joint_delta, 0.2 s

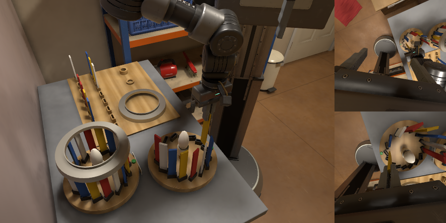R joints 93 23 -116 125 -68 -11 -26, 389 -172 228, -1 -1 -100, 58 -82 0, 5. L joints 147 -6 -130 99 -34 50 -160, 457 0 546, 0 0 -100, 0 -100 0, 110. Torso joints 935. Base. Camera 954 -221 759, -72 -10 -68, -14 99 0

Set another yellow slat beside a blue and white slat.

R464468499435512485470495 L500500501500500500501500 B500500500
